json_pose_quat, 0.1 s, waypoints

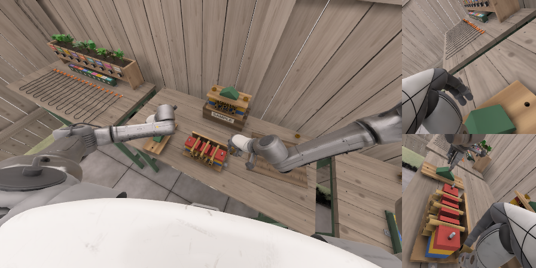R 447 -85 161, 3 3 -100, 66 75 4, 3, tips 16 37 134, 17 64 134, 7 48 68, -11 47 60. L 558 371 94, 1 4 -100, -19 -98 -4, 63, tips 12 -11 134, 25 -91 135, 7 -90 136, -11 -43 71. Base. Camera 125 13 769, 55 11 -83, 19 -98 0
{"right": {"position": [0.447, -0.085, 0.161], "rotation": [0.009, 0.351, 0.936, 0.018], "gripper": 0.003, "thumb": [0.016, 0.037, 0.134], "index": [0.017, 0.064, 0.134], "middle": [0.007, 0.048, 0.068], "ring": [-0.011, 0.047, 0.060]}, "left": {"position": [0.558, 0.371, 0.094], "rotation": [0.021, -0.995, 0.097, -0.001], "gripper": 0.063, "thumb": [0.012, -0.011, 0.134], "index": [0.025, -0.091, 0.135], "middle": [0.007, -0.090, 0.136], "ring": [-0.011, -0.043, 0.071]}, "base": [0.000, 0.000, 0.000]}

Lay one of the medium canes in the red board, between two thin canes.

{"right": {"position": [0.442, -0.016, 0.163], "rotation": [0.005, 0.275, 0.961, 0.023], "gripper": 0.000, "thumb": [0.018, 0.055, 0.127], "index": [0.020, 0.046, 0.128], "ring": [-0.011, 0.046, 0.060]}, "left": {"position": [0.558, 0.372, 0.094], "rotation": [0.021, -0.995, 0.101, -0.001], "index": [0.025, -0.092, 0.135], "middle": [0.007, -0.091, 0.135]}}
